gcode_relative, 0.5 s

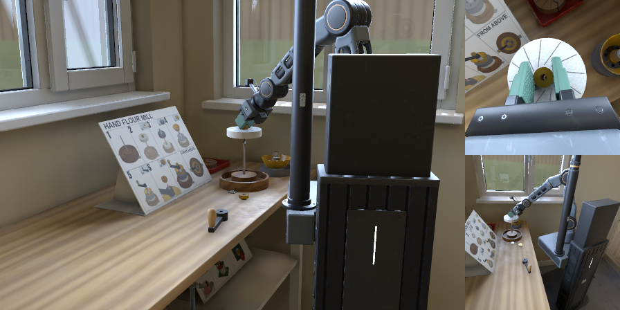R 383 353 1004, 50 55 -67, 74 -68 0, 28. Base. Camera -1286 193 1274, 97 12 -22, 12 -99 0

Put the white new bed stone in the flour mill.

G91 G1 X0.5 Y-0.6 Z-12.1 A0.0 B0.0 C0.0 S13.7
